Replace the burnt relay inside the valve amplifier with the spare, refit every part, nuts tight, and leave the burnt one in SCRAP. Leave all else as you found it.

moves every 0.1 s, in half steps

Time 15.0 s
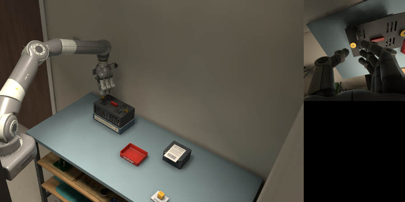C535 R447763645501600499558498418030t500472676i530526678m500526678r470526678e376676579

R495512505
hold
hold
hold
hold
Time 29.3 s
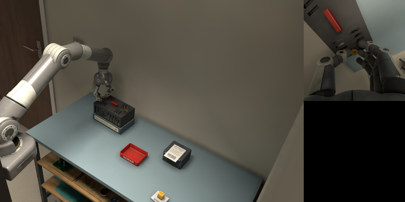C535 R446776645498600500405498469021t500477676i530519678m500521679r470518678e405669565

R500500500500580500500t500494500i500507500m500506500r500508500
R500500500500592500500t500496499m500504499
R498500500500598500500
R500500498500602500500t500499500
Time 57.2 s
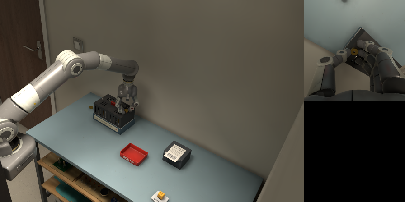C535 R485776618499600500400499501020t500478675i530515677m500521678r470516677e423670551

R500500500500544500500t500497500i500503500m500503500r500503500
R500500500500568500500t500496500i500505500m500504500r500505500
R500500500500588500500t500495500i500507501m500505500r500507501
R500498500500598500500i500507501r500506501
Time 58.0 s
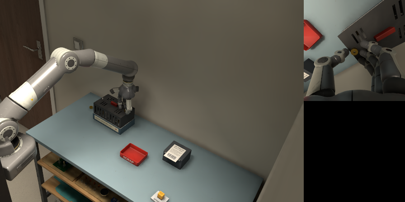C535 R485776617500600502480498598031t500472676i530526678m500527679r470525678e416669557

R500500500500604500500r500501500
R500500498500606500500
R500500500500608500500
R498502502500608500500
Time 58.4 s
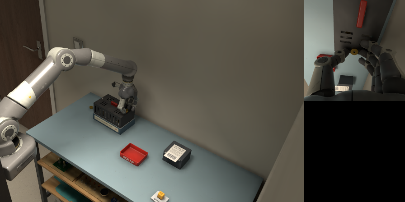C535 R485776617501600501558498581031t500472676i530526678m500527679r470526678e411670562

R498502500500610500500
R500500500500610500500
R500498500500608500500e472520529
R500500500500608500500
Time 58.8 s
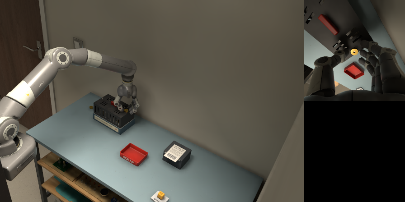C535 R485776617501600500599499511031t500472676i530526678m500527679r470526678e406674567

R500502502500610498500
R500502500500610500500
R500500498500610500500
R500500500498610500500
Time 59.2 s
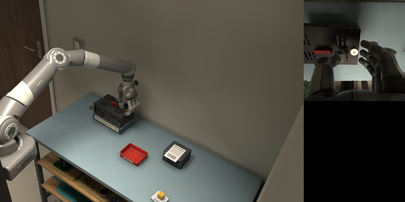C535 R485776617501600499574498433031t500472676i530526678m500527679r470526678e401679572

R500500500500608500500
R500502500500608500500
R502500498500610500500
R500500500500606500500
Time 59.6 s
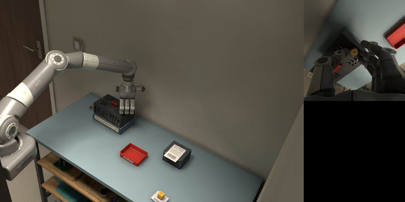C535 R485776617500600498500498400031t500472676i530526678m500527679r470526678e399685576

R500502500500602500500e490534517
R500500500500594500500
R500502500500576500500
R500500498500554500500
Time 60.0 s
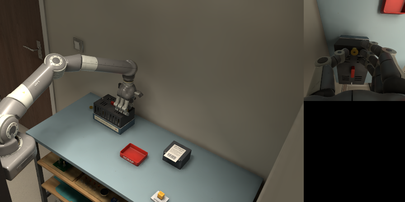C535 R485776617499600499439498420031t500472676i530526678m500527679r470526678e397691578

R500500500500526500500
hold
hold
hold
Rt500504500i500495500m500494499r500496500
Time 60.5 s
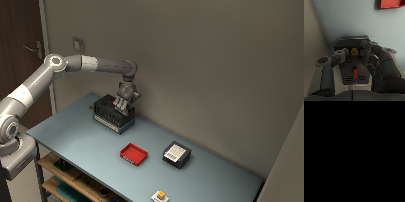C535 R485776618499600499434498425031t500472676i530526678m500526679r470526678e397691579

hold
Rt500504500i500495500m500494500r500496500
Rt500504500i500496500m500496500r500496500
Rt500501500i500499500m500499500r500501500
Rt500504499i500499499m500498499r500499500
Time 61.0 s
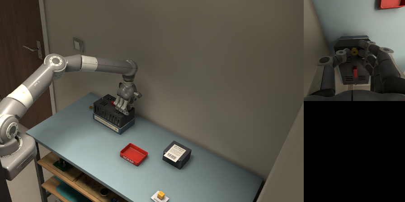C535 R485776618499600499434498425022t500477676i530520678m500521678r470521678e397691579

Rt500505498i500498499m500497499
Rr500498499
R500500498500492500500t500506498i500497499m500495498r500497499
R500500498500468500500
R500500498500440500500
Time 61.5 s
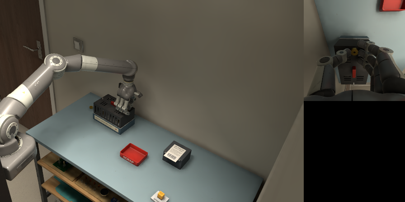C535 R485776618499600499443498418019t500478675i530517677m500521678r470519677e397690578

R500498498498416500500t500507498i500498500m500494499r500498500
R500498500500402500500t500508498
R500500500500394500500t500508497m500494498
R500500498500392500500t500508498i500498500m500492498r500498500
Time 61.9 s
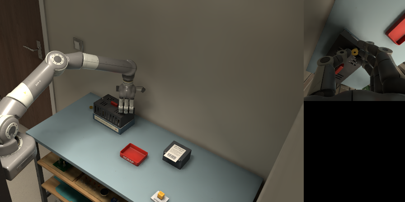C535 R485776618500600498511498401019t500479675i530515677m500522678r470517677e399685576

R500500498500390500500m500491497e508476487
R500500498500390500500
R500500498500390500500r500499500
R502500498500390500500t500507498m500493498
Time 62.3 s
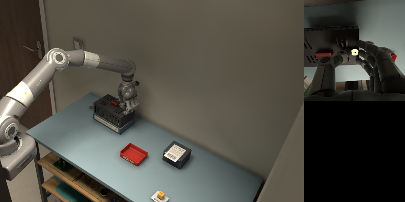C535 R485776618501600499582498442019t500479675i530514677m500521678r470516677e402679572

R502500498500390500500t500505498i500501500r500501500
R502500498500390500500t500504499m500494499
R502500498500390500500t500503499i500502501m500495499r500502501
R502500500500390500500m500494499
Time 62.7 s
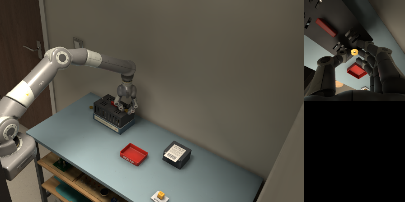C535 R485776617502600500597498523019t500479676i530515677m500521679r470516677e406673567

R502500500500390500500
R500502500500390500500m500495499e521488479
R500502500500392500500t500503499i500501500m500496499r500501500
R500502500500394502500t500502500
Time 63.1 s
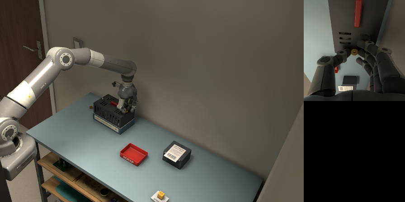C535 R485776617502600501548498588020t500478676i530516678m500521679r470517678e411670562

R500500500500394502500i500501500m500496499
R500500502500394500500
R498502502500396500500t500502499
R500502502500396500500i500501500r500501500
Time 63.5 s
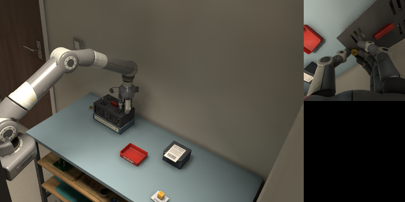C535 R485776617500600501470499595020t500478676i530517678m500521679r470518678e416669557

R502500502500396500500t500502499m500497499e520502486
R500500500500396502500
R500500500500398500500t500504499i500499500m500497499r500499500
R500500500500402500500t500506498i500498499m500496498r500498499
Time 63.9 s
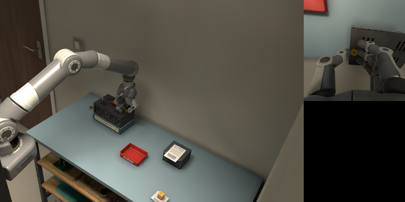C535 R485776617499600501411498545019t500478676i530517678m500520679r470519678e421669553

R500500500500416500500t500507498m500495498
R500500500500434500500t500506498
R500500500500462500500i500499500
hold
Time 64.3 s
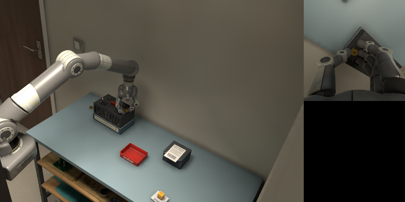C535 R485776617499600500400499497018t500479675i530515677m500520678r470517677e424670551

hold
R498498500500504500500t500504499m500495499
R498498500500510500500t500501500m500498500
R498498500500532500500t500499500i500501500m500501500r500501500
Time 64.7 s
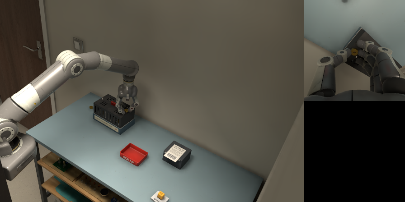C535 R485776617499600500400499500019t500479676i530515677m500521679r470517677e423670551

R500498500500554500500t500498500i500503500m500502500r500502500
R500500500500576500500t500497500i500504500m500504500r500504500
R500500500500594500500t500496500i500505500m500505500r500505500
R498500500500602500500t500495500i500507501r500505501e477496519
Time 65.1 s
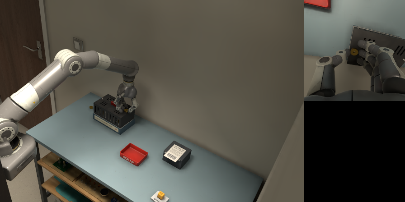C535 R485776617499600501415499553026t500475676i530519677m500524679r470521677e421669553

R500500500500604500500i500507501r500505501
R500500500500604500500
R500500498500604500500m500500499
R500500498500604500500
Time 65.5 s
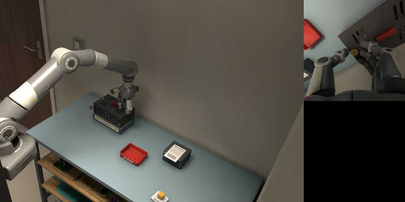C535 R485776617499600501478498598031t500472676i530525678m500526679r470525678e416669557

R500500500500604500500
R498500500500606500500e471506524
R500500500500608498500
R500500502500608498500
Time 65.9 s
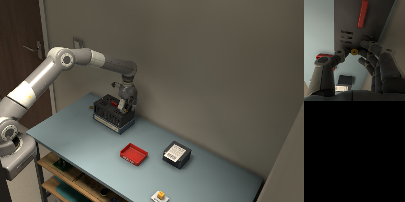C535 R485776617501600501556498583031t500472676i530525678m500526678r470525678e410670562

R498500500500610500500
R500500500500610500500
R500500500500608500500
R500500500500608500500
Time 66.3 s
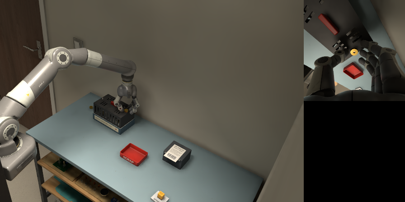C535 R485776617502600500599498513031t500472676i530525678m500526678r470525678e405674567

R500500500500610500500
R500502500500610500500e478528525
R500500500500608500500
R500500502500608500500
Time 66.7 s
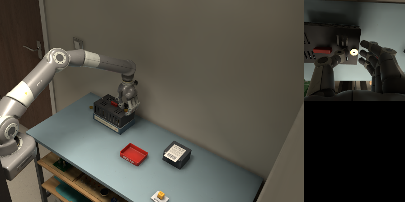C535 R485776617501600499576498435031t500472676i530525678m500526678r470525678e401679572

R500500500500610500500
R500500500500610500500
R500502500500610500500
R500502500500604500500
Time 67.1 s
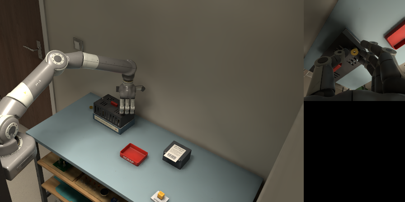C535 R485776618500600498502498400031t500472676i530525678m500526678r470525678e399685576

R502500498500600500500e490534515
R500500500500586500500
R500500502500570500500
R500500500500544500500
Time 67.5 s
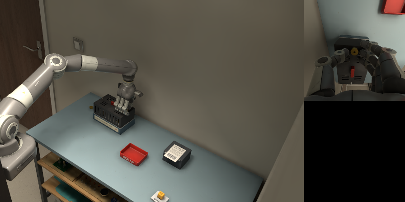C535 R485776618499600499440498420031t500472676i530525678m500526678r470525678e397691578

hold
hold
hold
Rt500505500i500496500m500496500r500496500
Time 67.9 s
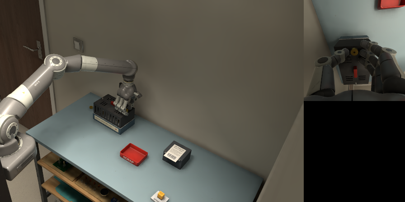C535 R485776618499600499434498425031t500472676i530525678m500526678r470525678e397692579

hold
Rt500505500i500496500m500496500r500496500
Rt500504500i500496500m500496500r500496500
Rt500503499i500499500m500499500r500499500
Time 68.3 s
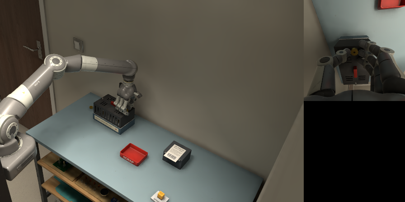C535 R485776618499600499434498425021t500477676i530520678m500521678r470520678e397692579

Rt500506498i500497499m500497499r500497499
Rt500510497i500496499m500496499r500496499
Rt500510497m500495499
R500500498500494500500i500496499m500494498r500496499
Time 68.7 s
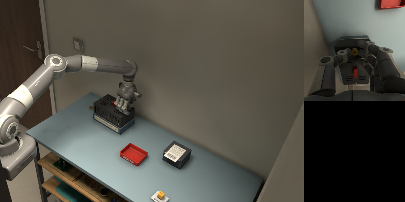C535 R485776618499600499435498424018t500480675i530517677m500521678r470517677e397692579

R498500498500470500500t500509497m500493498
R498498498500442500500t500508497
R500498498498418500500
R500500498500404500500t500506498r500501500
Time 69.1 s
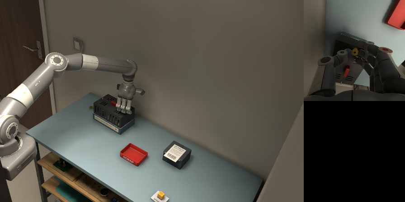C535 R485776618499600498478498402018t500480675i530515676m500521678r470515676e398689577

R500500498500394500500i500501500m500494498
R501498496500390500500t500505499m500494499
R501500496500388500500
R500500498500390500500e508474485
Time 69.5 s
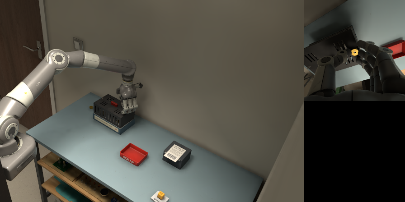C535 R485776618501600498558498419018t500479676i530516676m500521678r470516676e401682574

R500500498500390500500i500501501m500496499
R502500498500390500500t500504499r500501501
R502500498500390500500t500503499i500501501m500497499
R502500498500390500500t500502499i500501500r500502501
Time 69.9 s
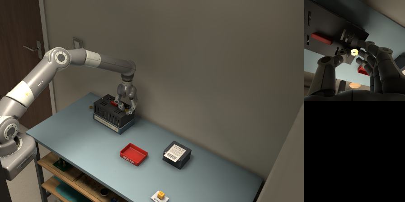C535 R485776617502600499599498489019t500479676i530517677m500521678r470517677e404676569

R502500500500390500500t500502499i500501500m500498499
R502500500500390500500t500502499i500502500
R502500500500390500500i500501500
R500500500500390500500t500505498i500499500m500497499r500499500e521486479
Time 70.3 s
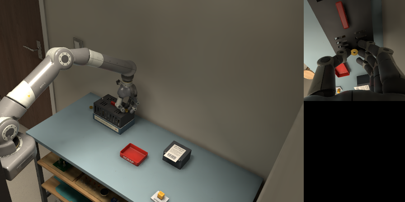C535 R485776617502600501574498567019t500478676i530518677m500521678r470518678e409671564

R500500500502392500500t500508497i500497499m500495498r500498499
R500500500500394502500t500509497m500494498r500497499
R500500500500394500500
R500500502500396500500
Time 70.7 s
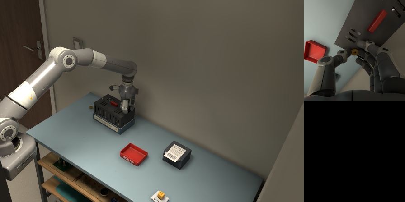C535 R485776617500600502501498600018t500480675i530516677m500521678r470515677e414669559

R499500504500396500500t500507498
R499500504500394502500t500506498e520504486
R497500504500394502500t500505498r500501500
R497500504500396500500t500505499i500501501m500495499
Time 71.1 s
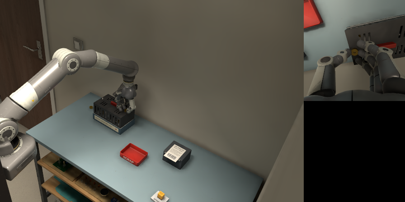C535 R485776617499600501429499570018t500479675i530516677m500521678r470515677e419669555

R498500502500398500500
R498500502500400500500
R498500502500414502500t500504499m500496499
R498502502500432502500t500503499i500501500r500501501
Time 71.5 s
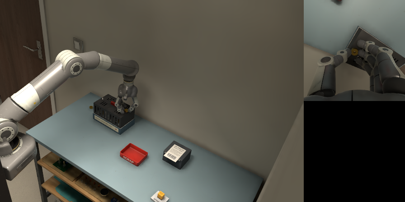C535 R486776618498600500400498508019t500479676i530517677m500521678r470516677e423670552

R498502500500460500500t500502499m500497499r500502501
hold
Rt500501499i500501500
Rr500501500
hold
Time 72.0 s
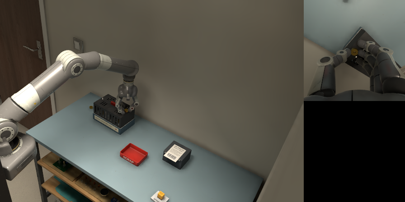C535 R485776617498600500400498496019t500478676i530518678m500521678r470518678e423670551

R500500500500504500500t500501500m500499500
R500498500500508500500t500500501m500501500
R500498500500526500500t500498500i500502500m500502500r500502500
R500500500500548500500t500497500i500503500m500504500r500503500
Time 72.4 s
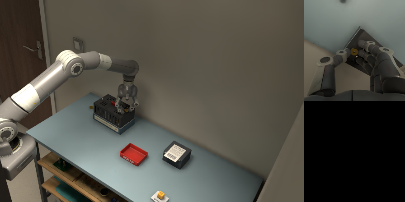C535 R485776618498600500400498506021t500477676i530518678m500522678r470519678e423670551

R500500498500572500500t500496500i500505500m500505500r500504500
R500500498500590500500t500495500i500506500r500506500
R500498500500600500500m500502500
R500498500500604500500
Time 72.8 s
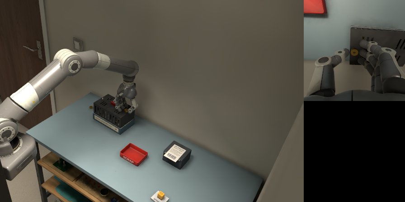C535 R485776617499600501424498565031t500472676i530524678m500526678r470524678e420669554

R498500500500604500500e473498521
R498500500500604500500
R500500502500604500500
R500500500500604500500
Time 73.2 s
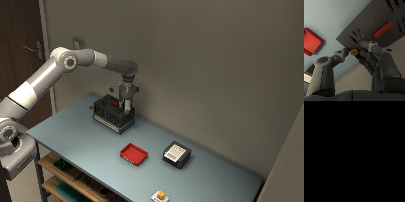C535 R485776618500600502494498600032t500471676i530525678m500526678r470526678e415669558

R500500498500606500500
R498500500500608500500
R500500500500608500500
R500502500500608500500
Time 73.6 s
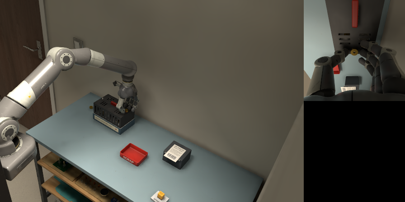C535 R485776617501600502569498572032t500471676i530525678m500526678r470526678e410671563

R500500500500610500500e470518528
R500500500498610500500
R498500502498610500500
R500500502500610498500
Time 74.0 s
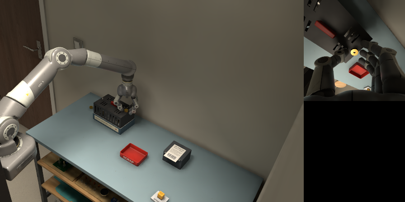C535 R485776617501600500600499496032t500471676i530525678m500526678r470526678e404675569

R500500500500610498500
R500500498500610500500
R500502500500608500500
R502502500500608500500
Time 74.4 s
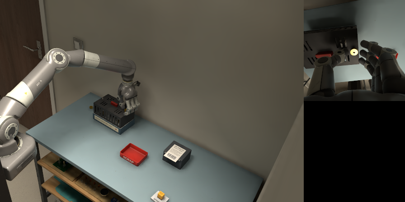C535 R485776617501600498564498423032t500471676i530525678m500526678r470526678e401680573

R500500500500608500500
R500500500500610500500
R500500500500608500500e487534519
R500502500500602500500
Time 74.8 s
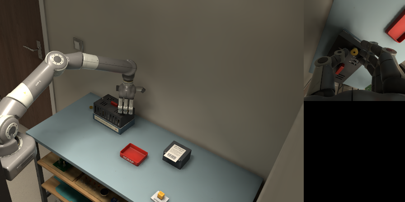C535 R485776617499600498485498401032t500471676i530525678m500526678r470526678e398687577

R500502500500588500500
R500500498500572500500
R500500498500548500500
R500500500500522500500
